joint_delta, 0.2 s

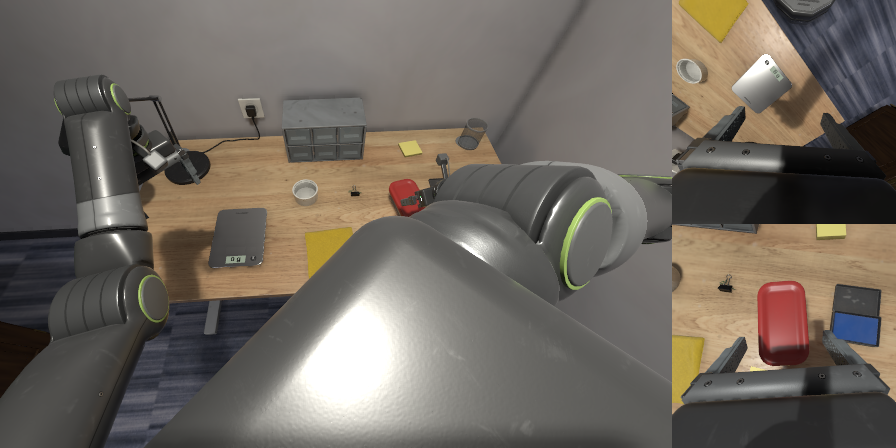R joints -39 58 94 30 -26 47, 251 -628 858, 47 -28 -84, -51 -86 0, 110. L joints 65 -23 52 -3 -113 32, 592 -97 1093, 0 0 -100, 0 100 0, 110. Torso joints 850. Camera 100 -57 1547, 35 -40 -85, -75 -66 0

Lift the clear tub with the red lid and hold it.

R499500501499500501500
